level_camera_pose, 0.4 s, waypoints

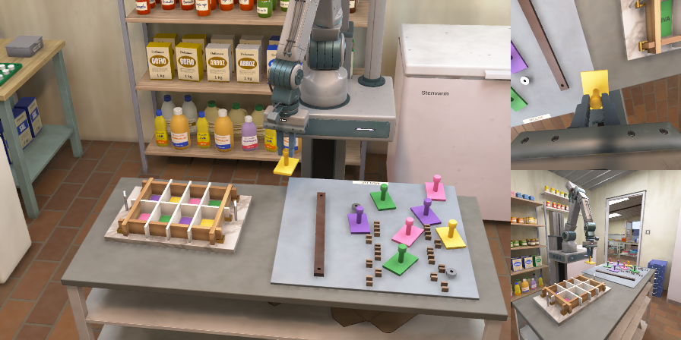R 57 855 1435, 0 100 0, -95 0 32, 18. Base. Camera 1009, -2 54 84, 100 3 0
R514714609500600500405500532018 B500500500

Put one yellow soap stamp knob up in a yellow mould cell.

R484711587500600500403500524000
